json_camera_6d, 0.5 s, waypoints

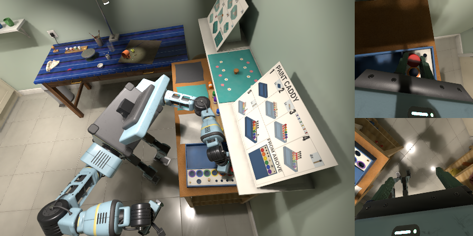R -105 455 792, 12 53 84, -48 77 -41, 110. L 311 297 999, 57 56 60, -32 82 -48, 30. Base. Camera 1127, -12 -53 -84
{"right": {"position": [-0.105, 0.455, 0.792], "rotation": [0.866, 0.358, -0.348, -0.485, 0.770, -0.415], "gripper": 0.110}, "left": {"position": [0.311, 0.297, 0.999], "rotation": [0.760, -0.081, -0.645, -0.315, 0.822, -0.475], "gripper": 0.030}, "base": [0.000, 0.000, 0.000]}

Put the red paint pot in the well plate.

{"right": {"position": [-0.105, 0.455, 0.792], "rotation": [0.866, 0.358, -0.348, -0.485, 0.770, -0.415], "gripper": 0.110}, "left": {"position": [0.312, 0.300, 1.000], "rotation": [0.759, -0.064, -0.648, -0.311, 0.838, -0.447], "gripper": 0.024}, "base": [0.000, 0.000, 0.000]}
